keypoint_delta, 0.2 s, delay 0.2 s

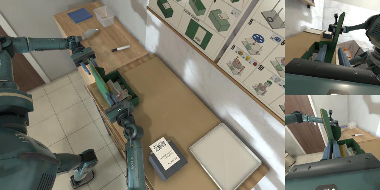R -132 635 393, -55 7 84, 84 -2 55, 6. L -227 640 539, 60 8 -79, -80 4 -60, 36. Base. Camera 815, 2 85 53, 100 -2 0

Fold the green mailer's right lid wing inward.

R499500501504501503494501497 L515497480511500511474502480 B500500500
